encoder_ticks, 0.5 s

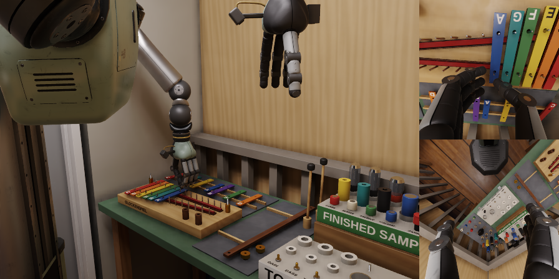R joints 132 18 -105 117 -71 35 99, 409 -33 467, 0 0 -100, 0 100 0, 126, tips 0 -75 145, 23 74 147, 0 74 147, -23 74 147. L joints 64 103 -116 112 -40 -11 46, 200 545 83, 0 -1 -100, -69 72 -1, 14, tips 0 17 145, 23 -14 146, 0 -15 147, -23 -15 147. Torso joints 912. Base. Camera 251 -706 531, 3 97 -24, 100 -4 -3
3547,2257,858,3376,1244,2444,3178,126,0,-75,145,23,74,147,0,74,147,-23,74,147,2777,3216,731,3322,1598,1919,2575,14,0,17,145,23,-14,146,0,-15,147,-23,-15,147,912,0,0,2048

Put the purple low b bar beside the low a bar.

3547,2258,858,3378,1244,2444,3179,126,0,-75,145,23,74,147,0,74,147,-23,74,147,2798,3074,820,3090,1507,2037,2538,13,0,16,145,23,-14,147,0,-15,147,-23,-15,147,912,0,0,2048
